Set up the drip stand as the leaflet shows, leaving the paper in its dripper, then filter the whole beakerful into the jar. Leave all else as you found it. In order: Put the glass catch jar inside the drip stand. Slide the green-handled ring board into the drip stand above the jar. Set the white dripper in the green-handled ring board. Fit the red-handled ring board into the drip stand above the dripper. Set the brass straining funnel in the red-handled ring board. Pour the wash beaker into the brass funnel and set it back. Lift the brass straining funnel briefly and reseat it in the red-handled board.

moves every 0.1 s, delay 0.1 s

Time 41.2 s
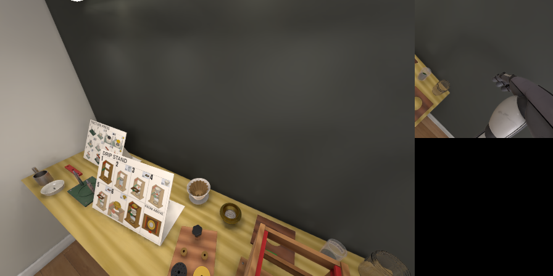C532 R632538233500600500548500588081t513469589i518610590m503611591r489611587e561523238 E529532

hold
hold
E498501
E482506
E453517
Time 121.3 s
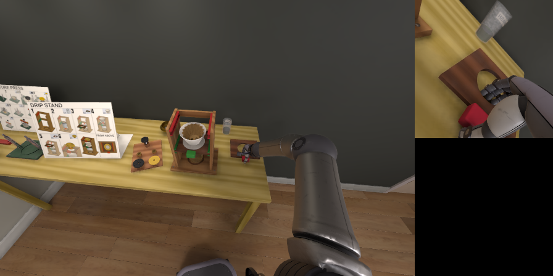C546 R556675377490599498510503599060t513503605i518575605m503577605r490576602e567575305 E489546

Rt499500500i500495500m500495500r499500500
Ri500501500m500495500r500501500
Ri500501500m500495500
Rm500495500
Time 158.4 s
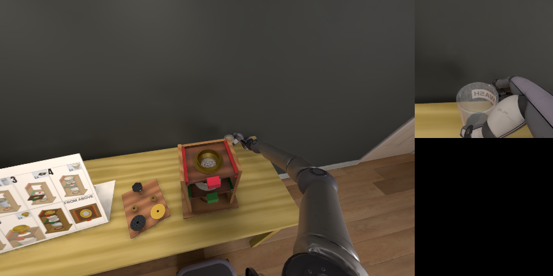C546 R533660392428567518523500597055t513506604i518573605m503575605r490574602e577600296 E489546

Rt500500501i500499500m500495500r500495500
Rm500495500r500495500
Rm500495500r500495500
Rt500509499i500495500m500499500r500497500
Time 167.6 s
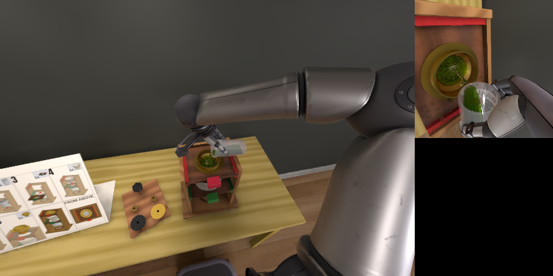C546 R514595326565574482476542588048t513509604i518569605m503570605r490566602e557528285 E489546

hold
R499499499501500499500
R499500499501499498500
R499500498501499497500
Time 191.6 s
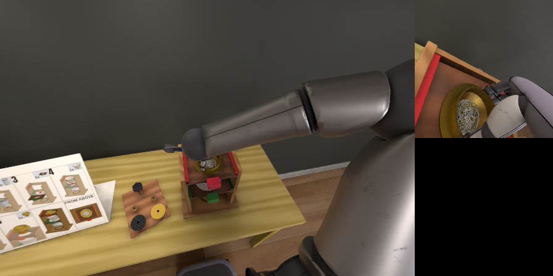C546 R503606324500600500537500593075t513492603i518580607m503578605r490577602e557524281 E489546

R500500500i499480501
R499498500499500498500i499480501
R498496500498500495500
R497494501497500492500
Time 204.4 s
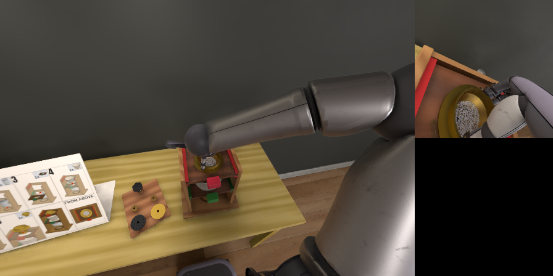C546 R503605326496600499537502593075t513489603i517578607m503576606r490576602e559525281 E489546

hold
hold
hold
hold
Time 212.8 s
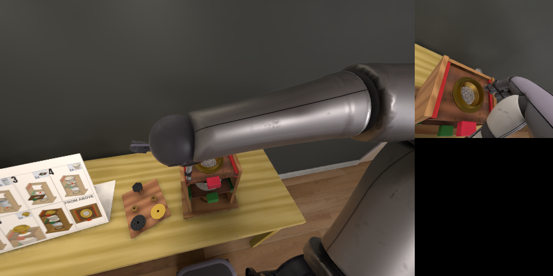C546 R496585306495600498537503593081t513486601i517590604m503593603r490594600e562523277 E489546

hold
Ri500503498
hold
hold
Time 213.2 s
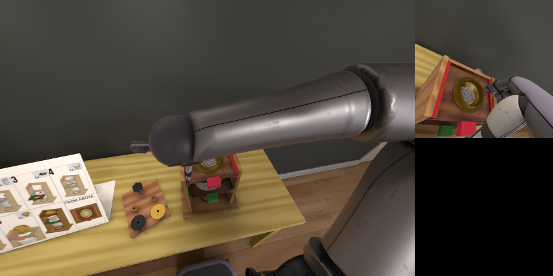C546 R496585306495600498537503593081t513486601i517590604m503593603r490594600e562523277 E489546

hold
hold
hold
hold
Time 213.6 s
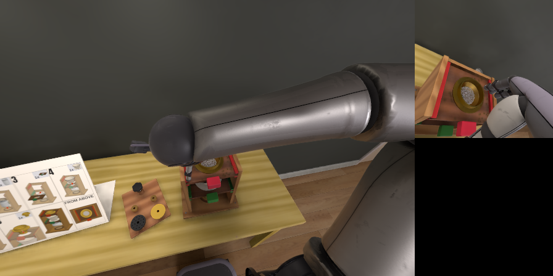C546 R496585306495600498537503593081t513486601i517590604m503593603r490594600e562523277 E489546

hold
hold
hold
hold
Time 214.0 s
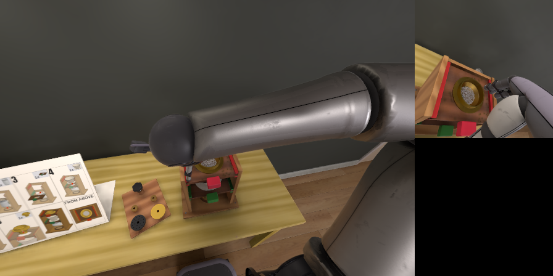C546 R496585306495600498537503593081t513486601i517590604m503593603r490594600e562523277 E489546

hold
hold
hold
hold
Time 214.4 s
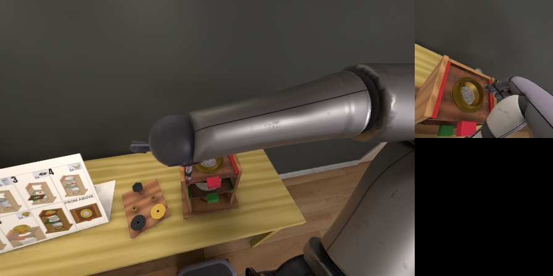C546 R496585306495600498537503593081t513486601i517590604m503593603r490594600e562523277 E489546

hold
hold
hold
hold
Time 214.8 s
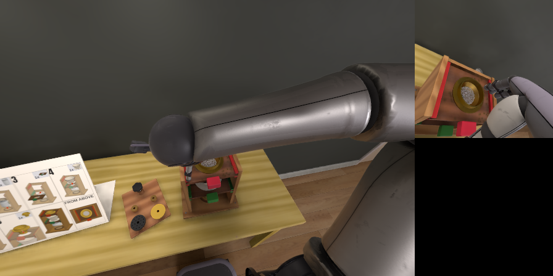C546 R496585306495600498537503593081t513486601i517590604m503593603r490594600e562523277 E489546

hold
hold
hold
hold
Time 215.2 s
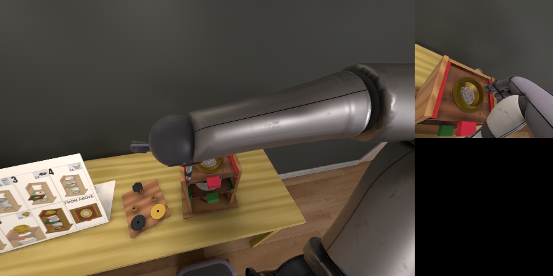C546 R496585306495600498537503593081t513486601i517590604m503593603r490594600e562523277 E489546

hold
hold
hold
hold
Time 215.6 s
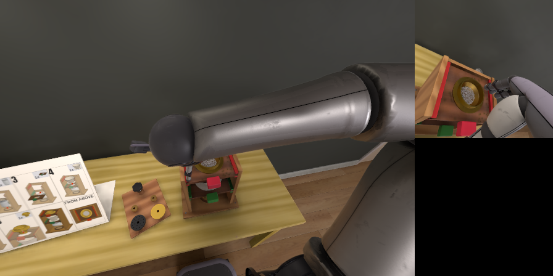C546 R496585306495600498537503593081t513486601i517590604m503593603r490594600e562523277 E489546

hold
hold
hold
hold
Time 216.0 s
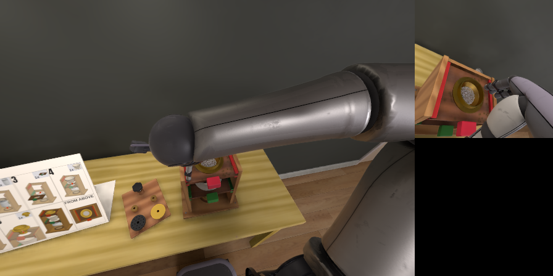C546 R496585306495600498537503593081t513486601i517591604m503593603r490594600e562523277 E489546

hold
hold
hold
hold
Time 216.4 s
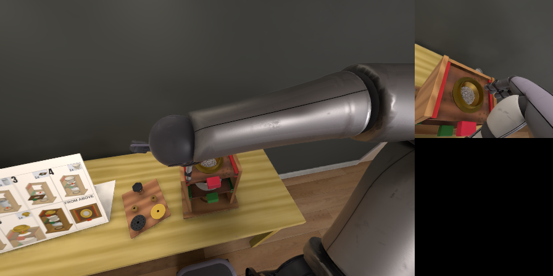C546 R496585306495600498537503593081t513486601i517591604m503593603r490594600e562523277 E489546

hold
hold
hold
hold
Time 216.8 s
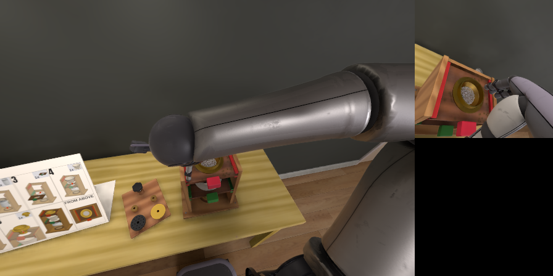C546 R496585306495600498537503593081t513486601i517591603m503593603r490594600e562523277 E489546

hold
hold
hold
Ri500502499
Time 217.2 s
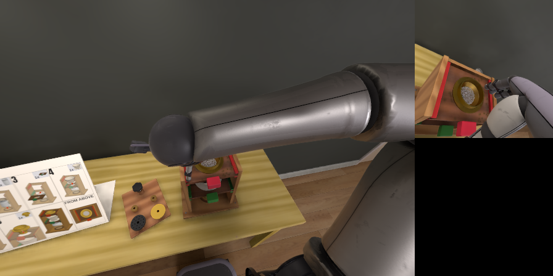C546 R496585306495600498537503593081t513486601i517591603m503593603r490594600e562523277 E489546

hold
hold
hold
hold
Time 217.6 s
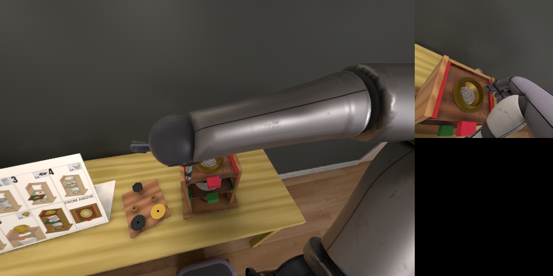C546 R496585306495600498537503593081t513486601i517591603m503593603r490594600e562523277 E489546

hold
hold
hold
hold
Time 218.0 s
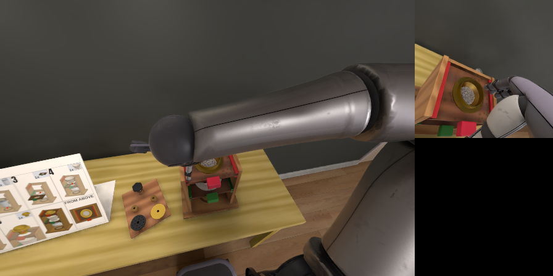C546 R496585306495600498537503593081t513486601i517591603m503593603r490594600e562523277 E489546

hold
hold
hold
hold
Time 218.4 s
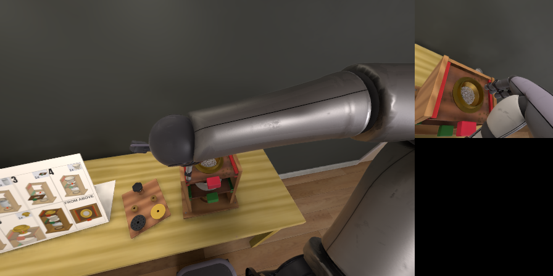C546 R496585306495600498537503593081t513486601i517591603m503593603r490594600e562523277 E489546

hold
hold
hold
hold
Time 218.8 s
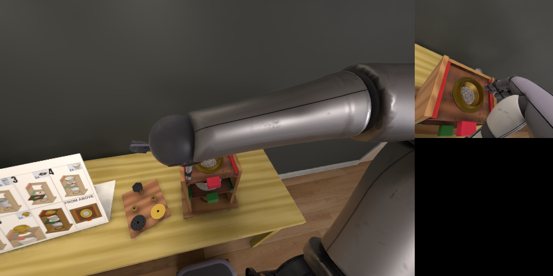C546 R496585306495600498537503593081t513486601i517591603m503593603r490594600e562523277 E489546

hold
hold
hold
hold
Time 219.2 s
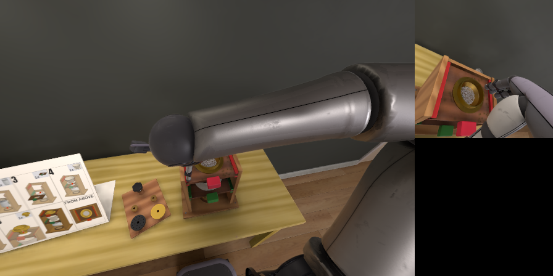C546 R496585306495600498537503593081t513486601i517592603m503593603r490594600e562523277 E489546

hold
hold
hold
hold
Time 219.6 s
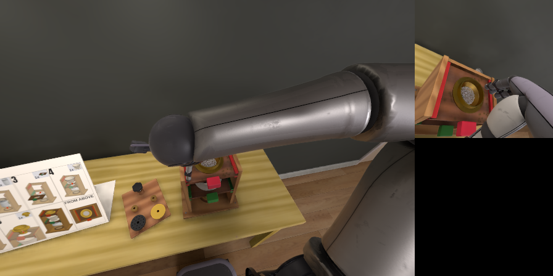C546 R496585306495600498537503593081t513486601i517592603m503593603r490594600e562523277 E489546

hold
hold
hold
hold
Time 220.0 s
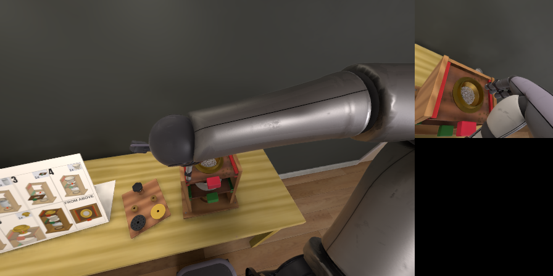C546 R496585306495600498537503593081t513486601i517592603m503593603r490594600e562523277 E489546

hold
hold
hold
hold
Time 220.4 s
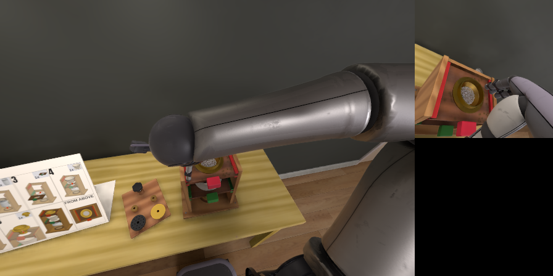C546 R496585306495600498537503593081t513486601i517592603m503593603r490594600e562523277 E489546

hold
hold
hold
hold
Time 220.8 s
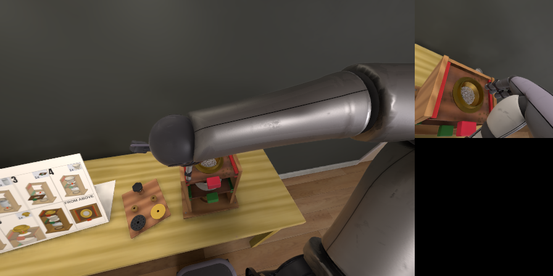C546 R496585306495600498537503593081t513486601i517592603m503593603r490594600e562523277 E489546

hold
hold
hold
hold
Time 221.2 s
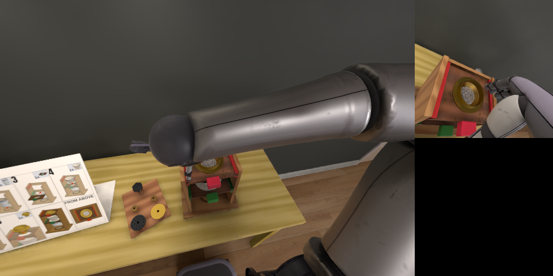C546 R496585306495600498537503593081t513486601i517592603m503593603r490594600e562523277 E489546

hold
hold
hold
hold
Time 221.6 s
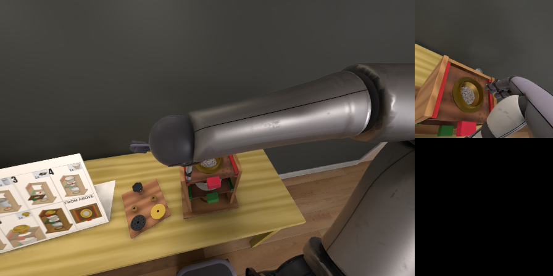C546 R496585306495600498537503593081t513486601i517592603m503593603r490594600e562523277 E489546

hold
hold
hold
hold
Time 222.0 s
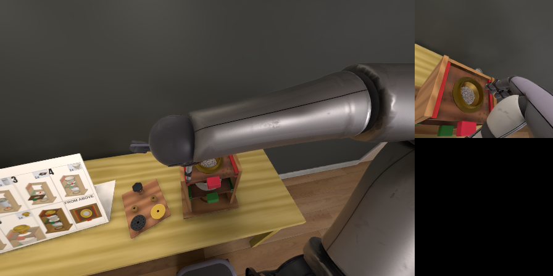C546 R496585306495600498537503593081t513486601i517592603m503593603r490594600e562523277 E489546

hold
hold
hold
hold
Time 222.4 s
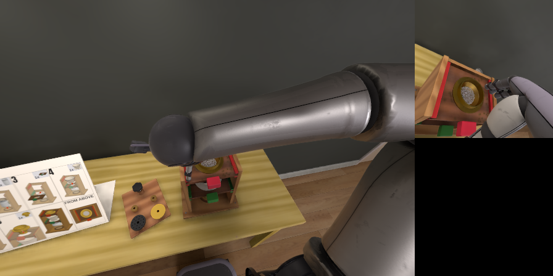C546 R496585306495600498537503593081t513486601i517592603m503593603r490594600e562523277 E489546

hold
hold
hold
hold
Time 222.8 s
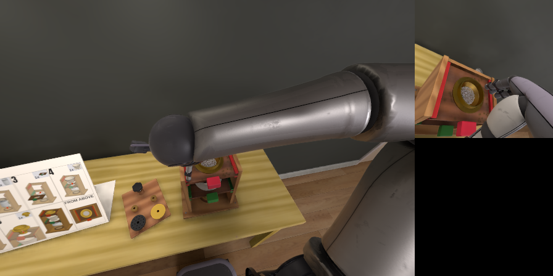C546 R496585306495600498537503593081t513486601i517592603m503593603r490594600e562523277 E489546

hold
hold
hold
hold
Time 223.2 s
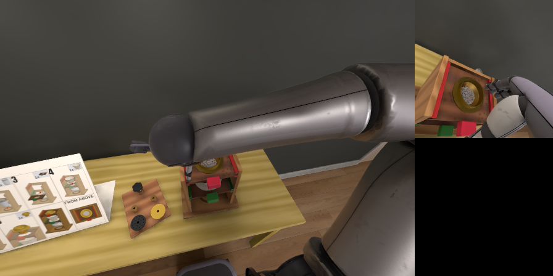C546 R496585306495600498537503593081t513486601i517592603m503593603r490594600e562523277 E489546

hold
hold
hold
hold
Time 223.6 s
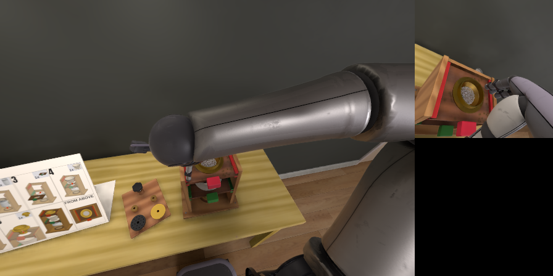C546 R496585306495600498537503593081t513486601i517592603m503593603r490594600e562523277 E489546

hold
hold
hold
hold
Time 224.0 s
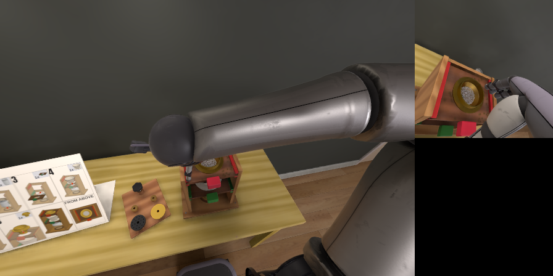C546 R496585306495600498537503593081t513486601i517592603m503593603r490594600e562523277 E489546

hold
hold
hold
R499501497500502499500
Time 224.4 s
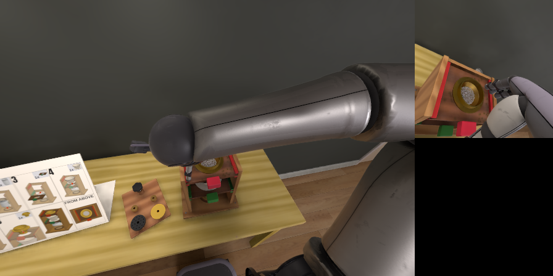C546 R496585306495600498537503593081t513486601i517592603m503593603r490594600e562523277 E489546

R500503494500506499500
R500506489500511499500
R501509484500517499500
R502512480500521498500
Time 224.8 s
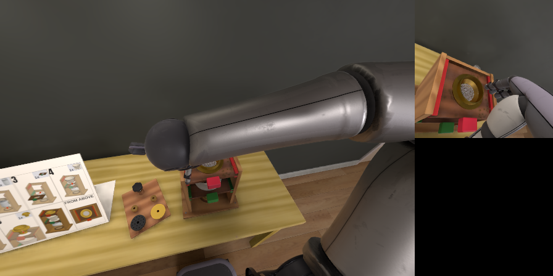C546 R496586304496600499544503590081t513486601i517592603m503593603r490594600e561523276 E489546

R502513478500523498500e476491496
R502514477500524498500e475492496
R502513477500524498500e475493497
R502514477500524498500e475493495
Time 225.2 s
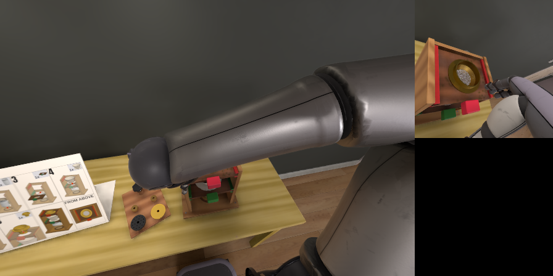C546 R497590297498600500565502576081t513486601i517592603m503593603r490594600e554519275 E489546

R502514477500524498500e476494495
R502515478500524499500e477496496
R502516480500522499500e478497498
R501520486500517499500e479499502
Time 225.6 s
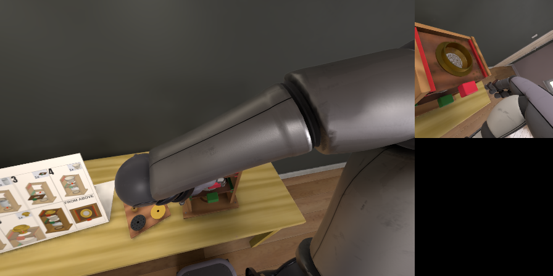C546 R498595290499600500583500556081t513486601i517592603m503593603r490594600e546517273 E489546

R500525492500512499500e479502506
R500529498
R499529503
R498523507500501500500
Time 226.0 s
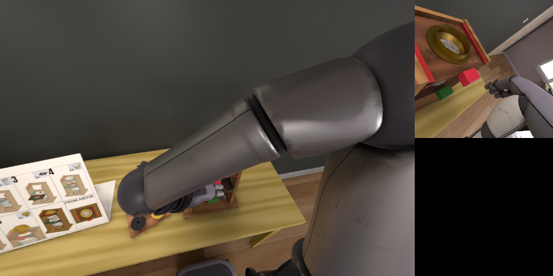C546 R498602287500600500589500545081t513486601i517592603m503593603r490594600e539518274 E489546

R498515510
R497508511
R497503511
R497501509
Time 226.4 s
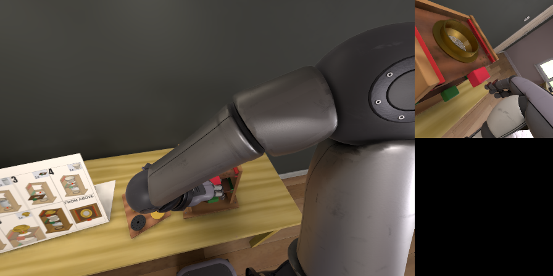C546 R498608290500600500590500544081t513486601i517592603m503593603r490594600e535519277 E489546

R498500507
Ri500502498
Ri501503498
hold
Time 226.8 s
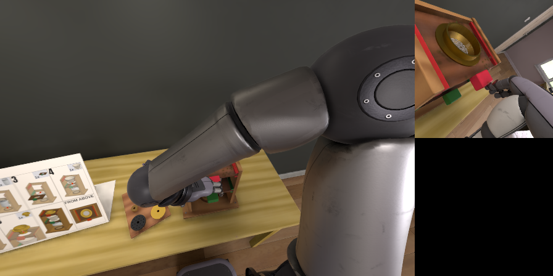C546 R497608293500600500590500544081t513486601i516592603m503593603r490594600e535520278 E489546

Ri502505497
Ri502505496
Ri503505496
R499500499
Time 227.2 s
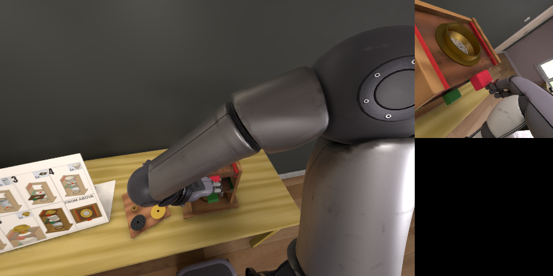C546 R497608293500600500590500544081t513486601i516592603m503593603r490594600e535520278 E489546

R499500498i503504496e501502503
R498499495i503503498
R497499490
R495497483i502500501
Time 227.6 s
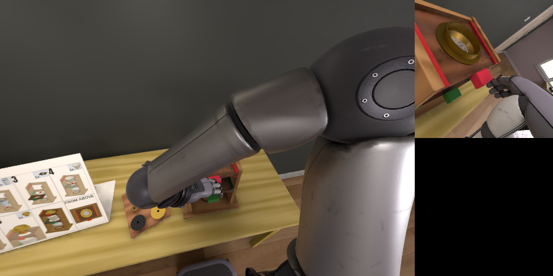C546 R497608291500600500590500544081t513486601i518595599m503593603r490594600e535520278 E489546

R491495475i500499502
R488492469i498498503
R485489464i498498502e487495487
R484487464e488495488
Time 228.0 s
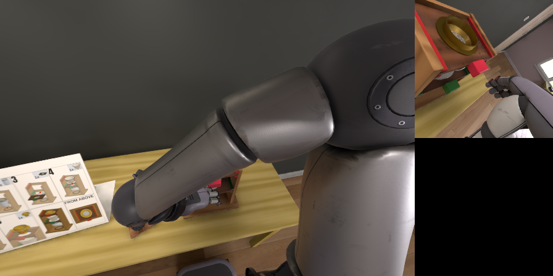C546 R494607284500600501590500544081t513486601i519595601m503593603r490594600e532518275 E489546

R485487466
R487489473
R491492480
R494495488
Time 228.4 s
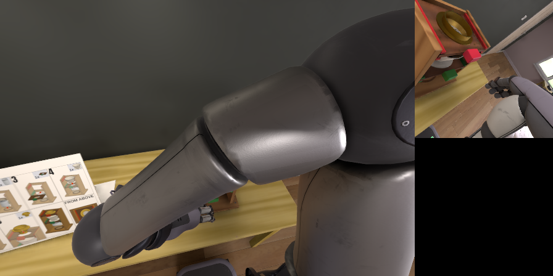C546 R490603274500600501590499544081t513486601i518593602m503593603r490594600e528517271 E489546

R497498494499500500500
hold
hold
hold
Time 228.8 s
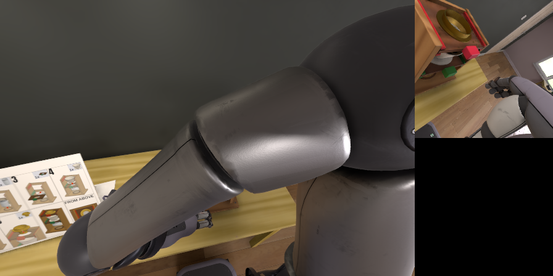C546 R489602271500600500590500544081t513486601i518593602m503593603r490594600e527516270 E489546

hold
hold
hold
hold
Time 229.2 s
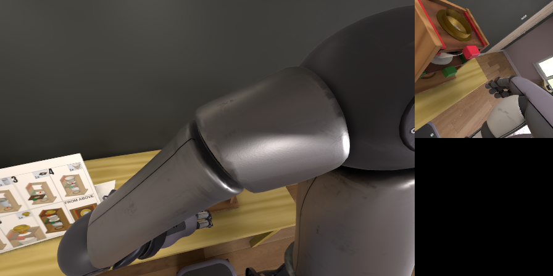C546 R489602271500600500590500544081t513486601i518593602m503593603r490594600e527516270 E489546

hold
hold
hold
hold
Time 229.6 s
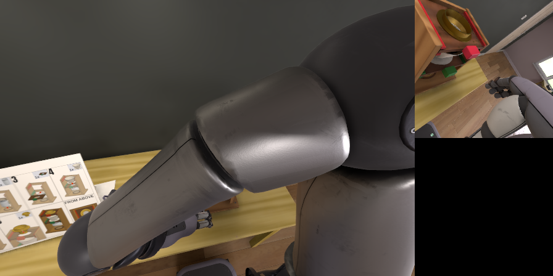C546 R489602271500600500590500544081t513486601i518593602m503593603r490594600e527516270 E489546

hold
hold
hold
hold
